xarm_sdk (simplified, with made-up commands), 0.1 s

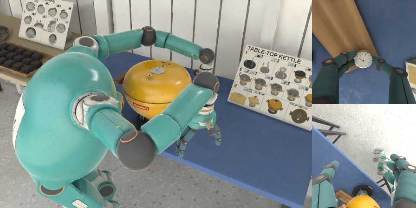R 370 -368 253, -1 0 -100, -100 -9 1, 122, tips 0 -70 146, 12 69 146, -12 69 147. L 616 164 50, 0 -1 -100, 97 25 0, 34, tips 0 26 145, 12 -24 146, -12 -26 147. Base. Camera 21 -1119 987, 22 79 -57, 96 -27 -1
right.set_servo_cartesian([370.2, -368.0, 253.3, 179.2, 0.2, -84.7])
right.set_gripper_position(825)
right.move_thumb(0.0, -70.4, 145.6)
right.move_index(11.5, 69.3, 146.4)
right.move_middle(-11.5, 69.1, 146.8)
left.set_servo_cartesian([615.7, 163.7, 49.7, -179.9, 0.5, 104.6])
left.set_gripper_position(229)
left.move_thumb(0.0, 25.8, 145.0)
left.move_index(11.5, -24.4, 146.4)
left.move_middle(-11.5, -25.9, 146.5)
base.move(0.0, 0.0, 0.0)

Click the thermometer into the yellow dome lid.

right.set_servo_cartesian([370.0, -368.0, 253.5, 179.3, 0.2, -84.7])
right.set_gripper_position(823)
right.move_thumb(0.0, -71.0, 145.1)
right.move_index(11.5, 69.2, 146.4)
right.move_middle(-11.5, 68.5, 146.5)
left.set_servo_cartesian([614.6, 162.8, 81.7, -179.9, 0.6, 104.6])
left.set_gripper_position(129)
left.move_thumb(0.0, 4.8, 138.1)
left.move_index(11.5, -8.5, 141.4)
left.move_middle(-11.5, -8.0, 141.5)
base.move(0.1, -0.1, 0.0)
